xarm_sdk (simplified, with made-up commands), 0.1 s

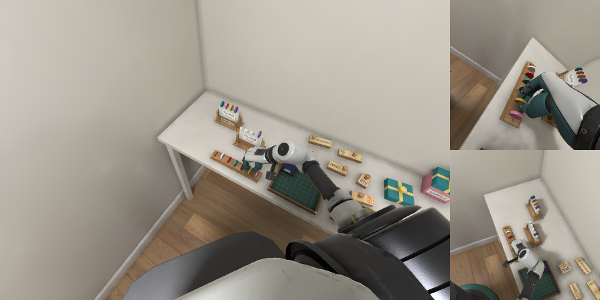R 419 -288 35, 5 4 -100, 80 60 7, 3, tips 15 36 124, 24 55 126, 6 55 125, -10 40 66, -21 39 59. Head -22 54. Camera 59 -32 756, 55 -22 -81, -37 -93 0
arm.set_servo_cartesian([419.0, -288.2, 35.0, 176.2, 0.1, 126.8])
arm.set_gripper_position(30)
arm.move_thumb(15.1, 36.1, 124.4)
arm.move_index(24.0, 54.5, 125.6)
arm.move_middle(6.4, 54.5, 125.5)
arm.move_ring(-9.8, 40.0, 66.1)
arm.move_little(-21.2, 38.9, 59.2)
head.move(-21.8, 53.7)

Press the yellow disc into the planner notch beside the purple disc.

arm.set_servo_cartesian([418.3, -288.8, 49.5, 176.2, 0.1, 126.8])
arm.set_gripper_position(5)
arm.move_thumb(17.1, 56.1, 116.4)
arm.move_index(22.0, 45.5, 121.6)
arm.move_middle(5.4, 45.5, 120.5)
arm.move_ring(-9.8, 40.0, 63.3)
arm.move_little(-20.2, 38.9, 56.2)
